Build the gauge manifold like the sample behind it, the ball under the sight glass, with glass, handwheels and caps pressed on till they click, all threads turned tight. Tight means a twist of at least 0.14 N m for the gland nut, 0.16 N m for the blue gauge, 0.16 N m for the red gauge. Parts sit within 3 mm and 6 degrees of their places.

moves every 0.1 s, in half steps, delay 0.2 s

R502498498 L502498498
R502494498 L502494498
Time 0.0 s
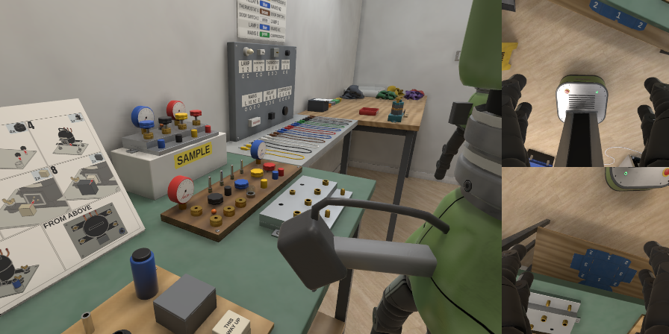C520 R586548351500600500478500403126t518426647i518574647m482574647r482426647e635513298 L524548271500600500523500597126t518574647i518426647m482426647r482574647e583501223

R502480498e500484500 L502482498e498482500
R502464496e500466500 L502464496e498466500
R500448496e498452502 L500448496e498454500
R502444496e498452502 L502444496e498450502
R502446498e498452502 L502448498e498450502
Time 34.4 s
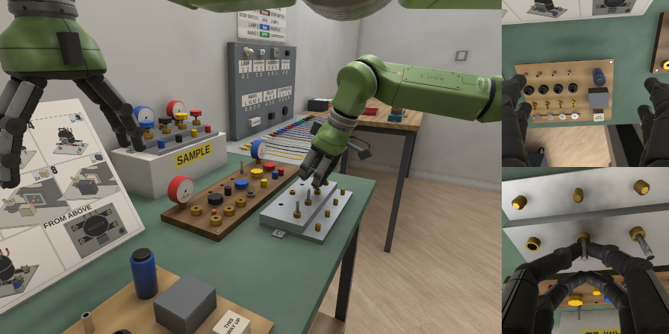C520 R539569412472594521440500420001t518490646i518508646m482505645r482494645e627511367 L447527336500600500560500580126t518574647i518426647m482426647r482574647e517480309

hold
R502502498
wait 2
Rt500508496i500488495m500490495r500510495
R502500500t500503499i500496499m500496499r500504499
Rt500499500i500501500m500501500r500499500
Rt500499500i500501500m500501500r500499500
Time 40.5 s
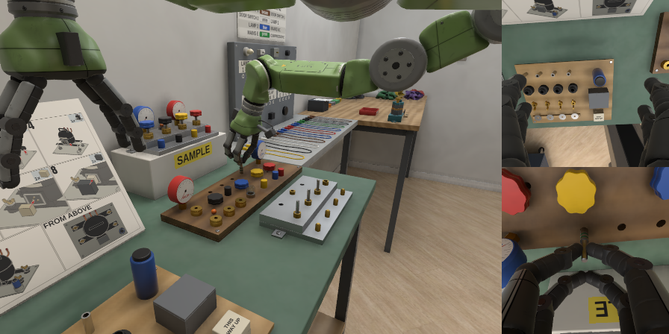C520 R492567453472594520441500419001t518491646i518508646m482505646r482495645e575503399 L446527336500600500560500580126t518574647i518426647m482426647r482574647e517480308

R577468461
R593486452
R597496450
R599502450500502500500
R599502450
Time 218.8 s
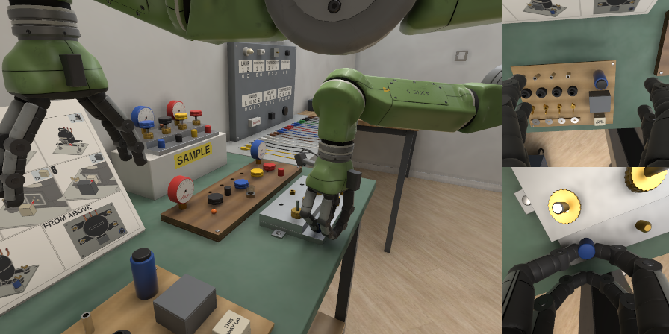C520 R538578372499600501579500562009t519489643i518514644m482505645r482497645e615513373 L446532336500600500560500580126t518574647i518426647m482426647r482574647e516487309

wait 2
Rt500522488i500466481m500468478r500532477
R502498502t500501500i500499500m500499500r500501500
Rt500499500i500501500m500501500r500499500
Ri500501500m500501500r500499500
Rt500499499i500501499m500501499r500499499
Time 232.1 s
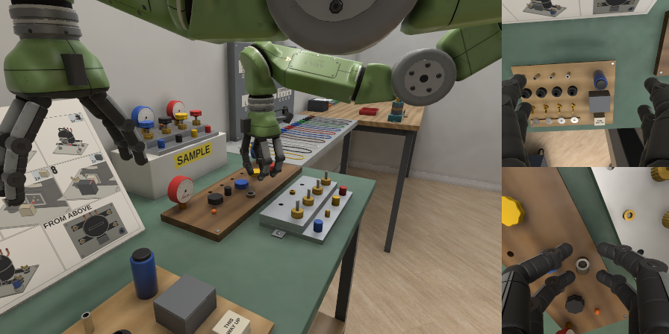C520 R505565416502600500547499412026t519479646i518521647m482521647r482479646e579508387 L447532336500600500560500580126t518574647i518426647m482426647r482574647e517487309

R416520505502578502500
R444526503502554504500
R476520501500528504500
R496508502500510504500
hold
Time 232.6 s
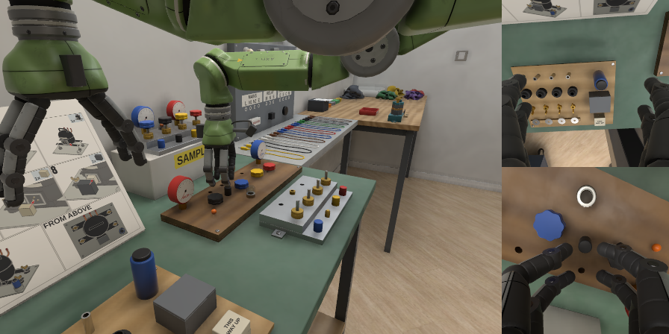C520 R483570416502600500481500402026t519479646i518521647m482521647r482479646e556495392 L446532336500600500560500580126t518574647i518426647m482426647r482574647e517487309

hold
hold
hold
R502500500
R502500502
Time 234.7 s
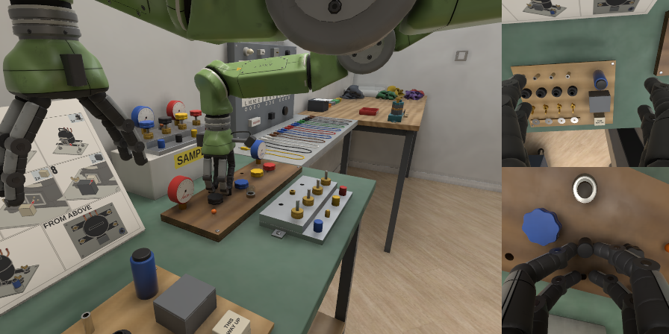C520 R482575417500600500479500402015t519484647i518516647m482510647r482487646e554494393 L446532336500600500560500580126t518574647i518426647m482426647r482574647e517487309

Rm500496500r500505500
Rr500505500
Rt500503499i500496499m500496498r500503499 L504498500
Rt500508497i500489496m500489494r500509495
Rt500512495i500484493m500483491r500515492
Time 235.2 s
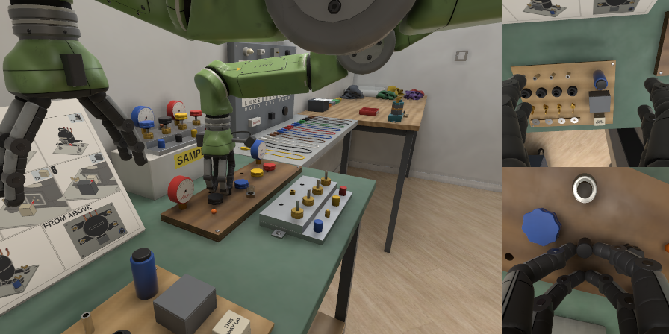C520 R482575417500600500479500402016t519484647i518516647m482506647r482493647e554494393 L446532336500600500560500580126t518574647i518426647m482426647r482574647e517487309

Rt500512495i500484493m500483491r500516491
R504496498
Rt500511496r500515493
Rr500515493
hold
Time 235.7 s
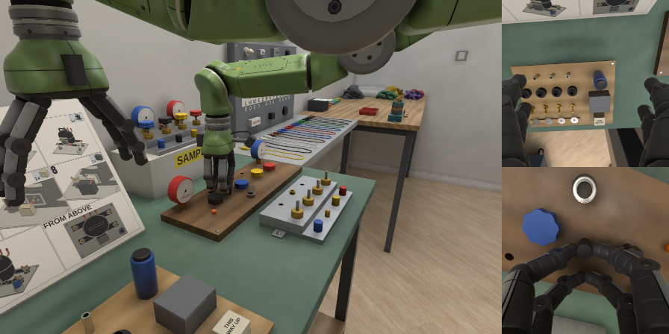C520 R483575417500600500479500402011t519486646i518513646m482504646r482494646e554494393 L446532336500600500560500580126t518574647i518426647m482426647r482574647e517487309

hold
R508474498500496500500
R516452495500486500500
R541442481500458500500
R570450468500428500500
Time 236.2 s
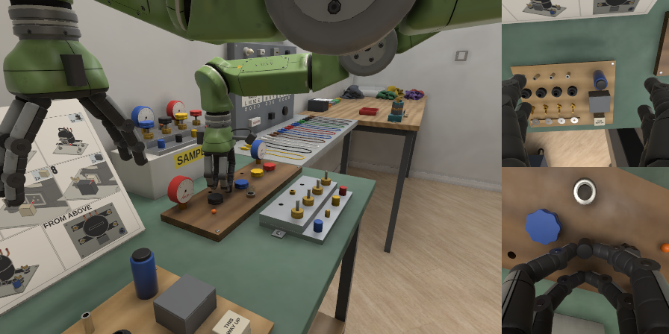C520 R483572417500600500481500402011t519486646i518514646m482504646r482494646e555495393 L446532336500600500560500580126t518574647i518426647m482426647r482574647e517487309

R591464458500408500500
R597478454500398498500
R599488452500394498500
R597490454500392498500
R597490454500392498500
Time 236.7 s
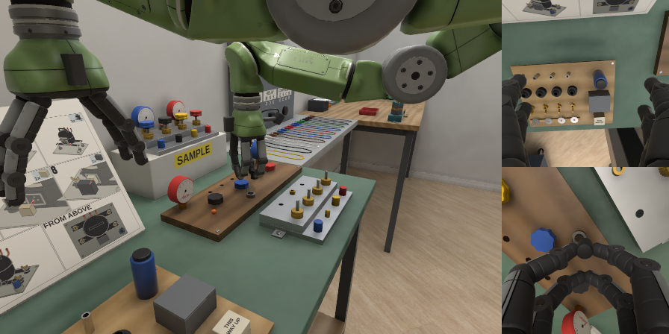C520 R502562408500600500549501413011t519486646i518514646m482504646r482494646e573506386 L447532336500600500560500580126t518574647i518426647m482426647r482574647e517487309

R597488454500394498500
R599488452500392498500
R599490452500392498500
R597494452500394498500
R595500454500398498500
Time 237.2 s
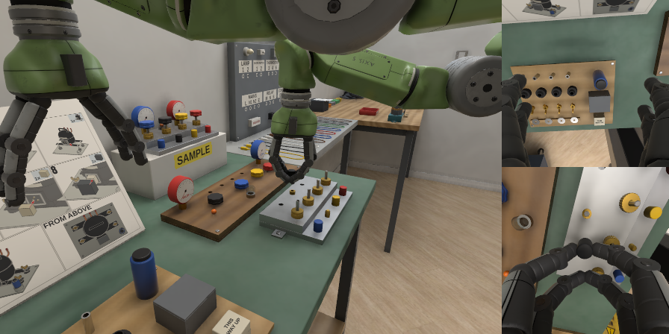C520 R526559396499600500599501487011t519486646i518514646m482504646r482494646e597511377 L446532336500600500560500580126t518574647i518426647m482426647r482574647e517487309

R581522461500412498500e581486481
R562546472500432498500
R537558484500460498500
R517556491
R504534496500496500500
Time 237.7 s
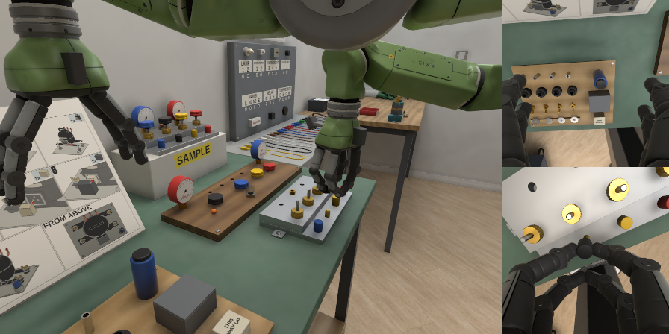C520 R545565387500600501581500559011t519486646i518514646m482504646r482494646e620509372 L447531336500600500560500580126t518574647i518426647m482426647r482574647e517486309

hold
hold
hold
R502506500
R502512500
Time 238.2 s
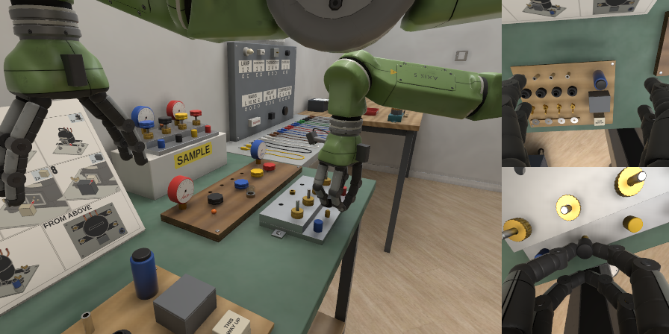C520 R546571386500600501579500562011t519486646i518514646m482504646r482494646e622510371 L446532336500600500560500580126t518574647i518426647m482426647r482574647e517486309

R502514500
R500510500
R500508500
R502508500
hold
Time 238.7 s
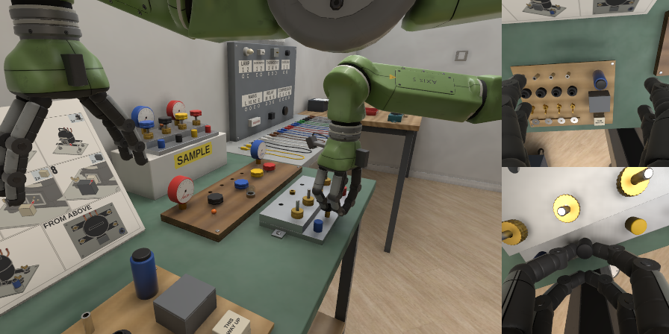C520 R546573386500600501579500562011t519486646i518514646m482504646r482494646e622511371 L447532336500600500560500580126t518574647i518426647m482426647r482574647e517486309

hold
R502500500
hold
Rt500515493i500478490m500478487r500521488
R502504500t500529484i500461475m500461470r500538472
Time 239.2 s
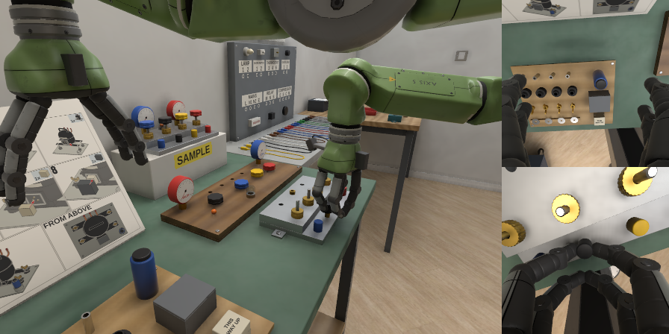C520 R546574386500600501579500562011t519486646i518513646m482504646r482494646e622511371 L447532336500600500560500580126t518574647i518426647m482426647r482574647e517486309

R502508500t500541470i500448453m500450447r500550449
R502510500t500542468i500447450m500449444r500551446
R502512500
R502514500
R502516500
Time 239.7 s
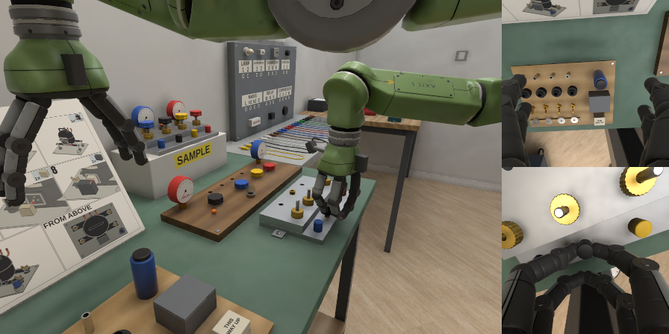C520 R546576386500600501579500562009t519488645i518513645m482503645r482494645e622512371 L447532336500600500560500580126t518574647i518426647m482426647r482574647e517486309

R502516500t499540469
R504520502
R504526502t500539470
R504530500498500498500
hold
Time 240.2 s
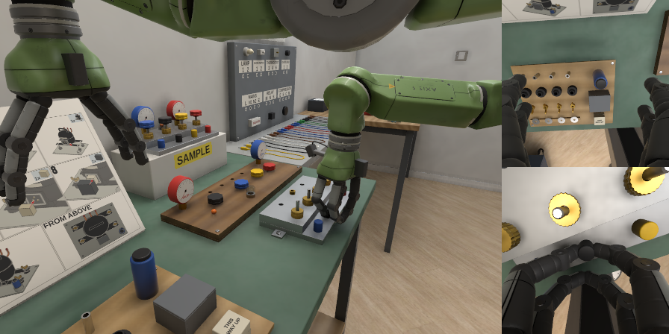C520 R546578386499600501579500562008t517489644i518514645m482503645r482494645e622512371 L447531336500600500560500580126t518574647i518426647m482426647r482574647e517486309

R506526502
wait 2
R508518504
R508512504
R506506504
R506500502
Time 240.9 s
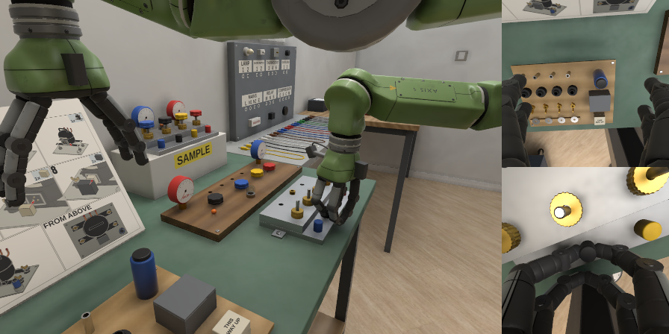C520 R546579386498600502579500562008t518491643i518515644m482503645r482494645e622512371 L447532335500600500560500580126t518574647i518426647m482426647r482574647e517486309

R506496502
R506490502
hold
R504492502
hold
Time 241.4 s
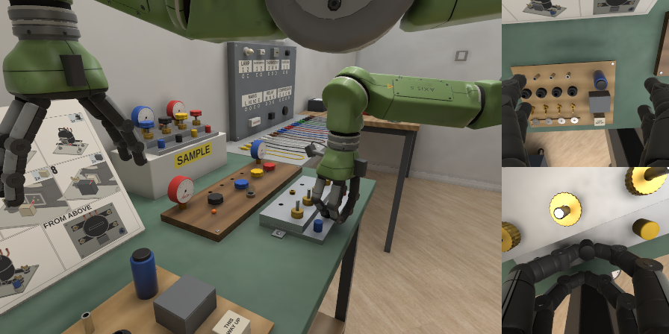C520 R546578386500600500578500562009t518490644i518514644m482503645r482494645e622512371 L446532336500600500560500580126t518574647i518426647m482426647r482574647e517486309

hold
R504494502t500531480i500454467m500456461r500544463
R504496502t500512495i500481493m500482491r500518491
Rt500499500i500501500m500500501r500500501
Rm500501500r500499500
Rt500500499i500502499m500501499r500499499
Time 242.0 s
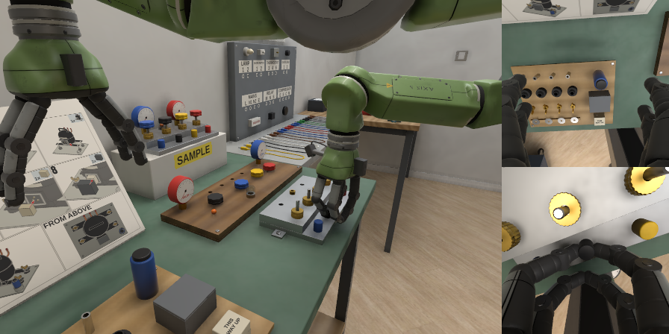C520 R546578386500600500578500562010t518488644i518514645m482503646r482494645e622512371 L446532336500600500560500580126t518574647i518426647m482426647r482574647e517486309

Rt500500499i500502500m500501499r500499499
Rt500496499i500506500m500506499r500494499
Rt500493500i500506501m500512500r500489500
Rt500491502i500504501m500513501
Rt500496502i500501501m500510501r500493501
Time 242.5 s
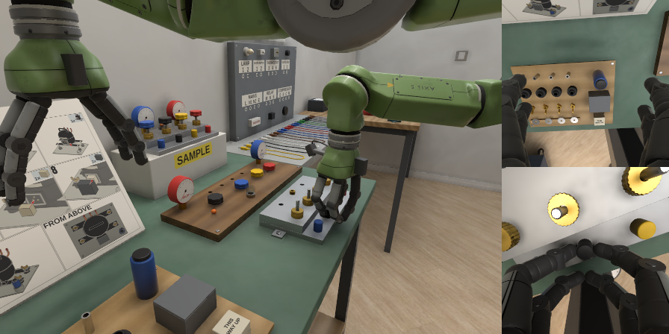C520 R546577386500600500579500562018t518484645i518518645m482507646r482490646e622512371 L447532336500600500560500580126t518574647i518426647m482426647r482574647e517486309

Rt500500502i500499501
Rt500503500
Rr500499500
R500500498
hold
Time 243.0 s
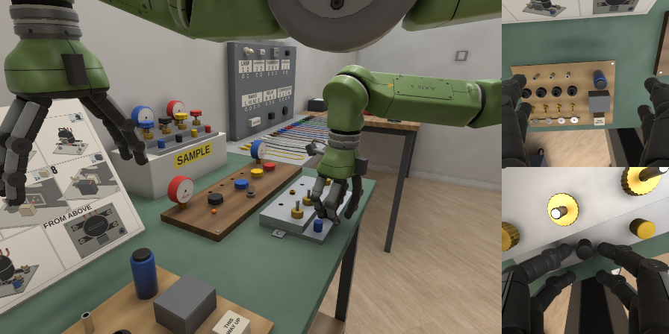C520 R546577386500600500579500562026t518479646i518521647m482520647r482480646e622512371 L447532336500600500560500580126t518574647i518426647m482426647r482574647e517486309

hold
R502500500
hold
R502488500i500499500m500499500
R502466500t500510497i500485495m500485495r500514495
R498442500500502500500t500501500i500498500m500498500r500501500
R494424500500504500500t500507498i500489496m500489496r500510497
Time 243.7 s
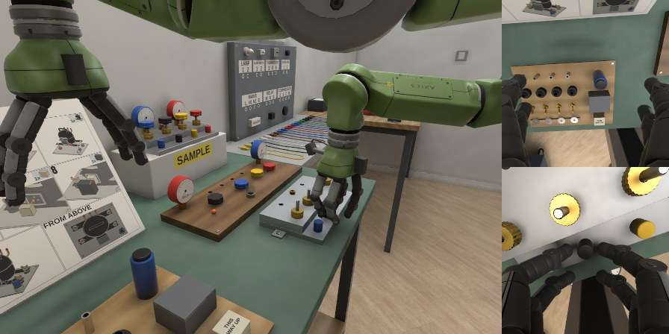C520 R546576386500600500579500562024t518480646i518520646m482520647r482480646e622512371 L447532336500600500560500580126t518574647i518426647m482426647r482574647e517486309

R474424498500514500500t500497502i500505502m500505502r500496503
R444442501500530500500
R418470501498542498500
R402496502498550500500
R398512502500554500500
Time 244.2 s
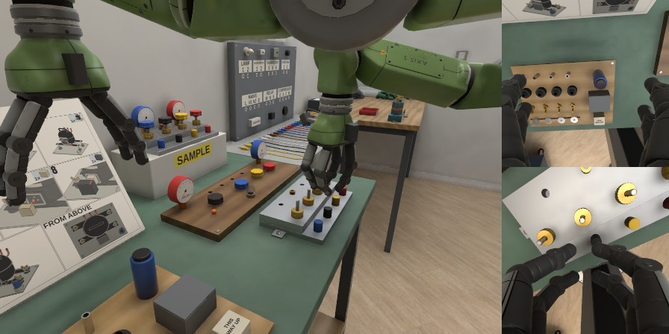C520 R538560386499600501587500549017t518482646i518516646m482516646r482484647e616509373 L447531336500600500560500580126t518574647i518426647m482426647r482574647e517486309

R396516504500556500500r500499500
R398516502500554502500
R396518502500554502500
R396518502502554502500
R396518502502556502500
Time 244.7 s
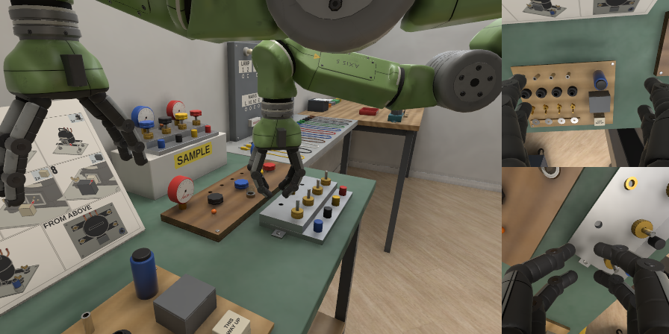C520 R511563387501600500600499505019t518482647i518517646m482517646r482482647e589508376 L446532336500600500560500580126t518574647i518426647m482426647r482574647e517486309

R398520502500554504500
R402522502500552504500
R416524503500544504500
R440528500500532504500
R468526500500520504500
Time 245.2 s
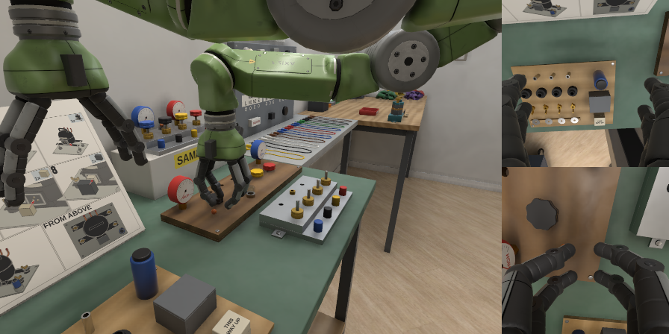C520 R485569387502600500591499459020t518482647i518518646m482517646r482482647e563501378 L446532336500600500560500580126t518574647i518426647m482426647r482574647e517486309

R490514499
R502504502
hold
hold
hold
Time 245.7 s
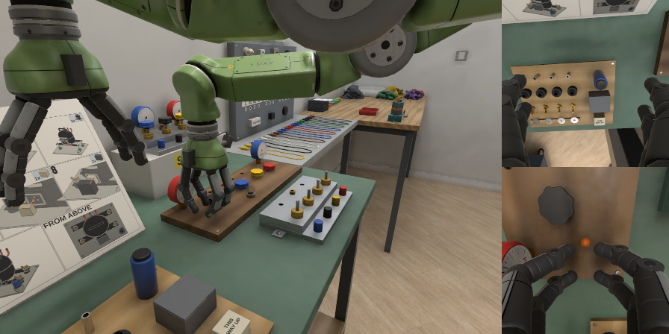C520 R478573387500600500585500448020t518482647i518518646m482517646r482482647e554495379 L447532336500600500560500580126t518574647i518426647m482426647r482574647e517486309

R502508500
R504514500
R504518500
R504516500
hold
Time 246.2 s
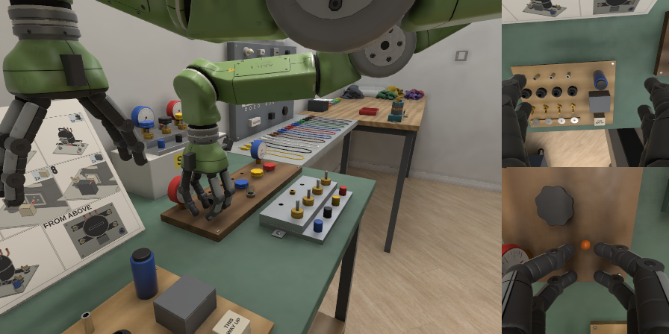C520 R478575387500600500586500448020t518482647i518518646m482517646r482482647e553495379 L446532336500600500560500580126t518574647i518426647m482426647r482574647e517486309

hold
hold
Rt500503500i500498500m500498500r500503500
Rt500505500i500496500m500496500r500505500
Rt500505500i500496500m500495500r500505500
Rt500505500i500496500m500495500r500505500
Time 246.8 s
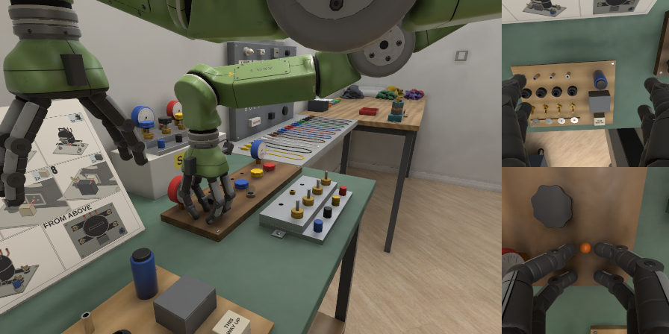C520 R478577387500600500586500448017t518483647i518517646m482517646r482483647e553495379 L446532336500600500560500580126t518574647i518426647m482426647r482574647e517486309

Rt500505500i500496500m500495500r500505500
Rt500505500i500495500m500495500r500505500
Rt501500500i500501500m500495500r500506500
Ri500500499m500495500r500506499
R504500500t500503499i500497499m500499500r500501499
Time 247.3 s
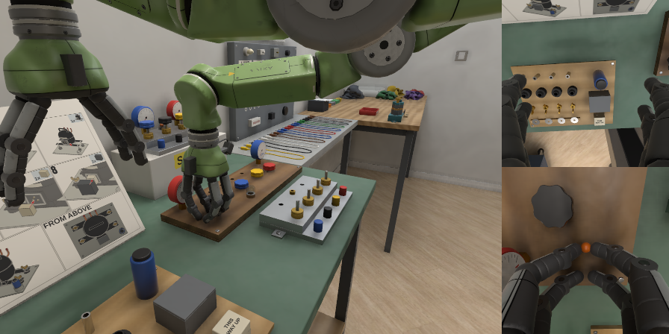C520 R478576387500600500586500448008t518489647i518513647m482509647r482491647e553495379 L446532336500600500560500580126t518574647i518426647m482426647r482574647e517486309

Rt500507497i500491497m500495497r500505497
Rt500508497i500489496m500493496r500507496
hold
hold
Ri500490497
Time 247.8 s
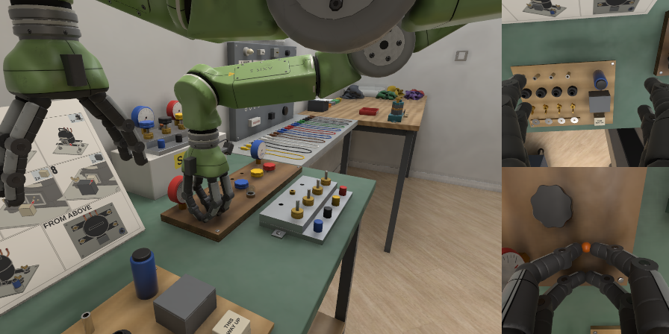C520 R478577387500600500586500448006t519490647i518513646m482506646r482494646e553495379 L446532336500600500560500580126t518574647i518426647m482426647r482574647e517486309

hold
R504498502
hold
hold
R504498500
